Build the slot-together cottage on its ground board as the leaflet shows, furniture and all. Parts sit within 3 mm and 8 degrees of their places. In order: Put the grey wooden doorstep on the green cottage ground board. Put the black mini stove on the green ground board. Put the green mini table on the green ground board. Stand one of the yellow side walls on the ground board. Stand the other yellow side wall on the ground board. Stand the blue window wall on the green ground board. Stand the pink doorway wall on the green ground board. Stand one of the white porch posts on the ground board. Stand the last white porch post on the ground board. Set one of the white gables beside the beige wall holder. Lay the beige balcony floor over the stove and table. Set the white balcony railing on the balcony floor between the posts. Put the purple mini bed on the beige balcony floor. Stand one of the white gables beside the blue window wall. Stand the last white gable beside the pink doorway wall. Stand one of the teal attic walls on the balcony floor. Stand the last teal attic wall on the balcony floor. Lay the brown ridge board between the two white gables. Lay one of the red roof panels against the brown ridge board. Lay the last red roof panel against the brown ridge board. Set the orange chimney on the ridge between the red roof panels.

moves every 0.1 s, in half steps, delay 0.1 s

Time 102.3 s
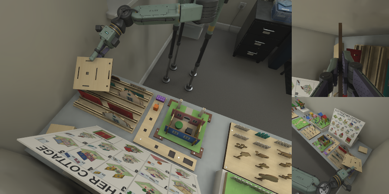C556 R438609382440541431507588547005e565577424

R522498489495482497500
R544498482496472493500
R567496471500466490500
R583494463501464489500
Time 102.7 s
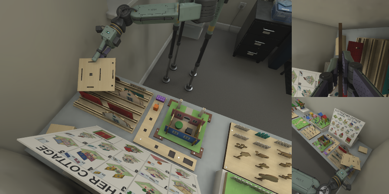C556 R444609379452542423503589546005e564575425

R593496459503466487500
R598496458503466485500
R601498456504466483500
R604500456503464482500
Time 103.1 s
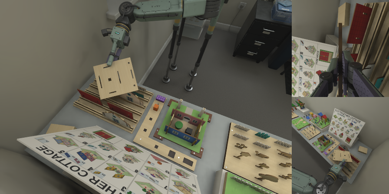C556 R464607371477546415500588548005e569571426

R602506457500466482500
R602514455495466481500
R598522453487470485500
R593526449479474487500
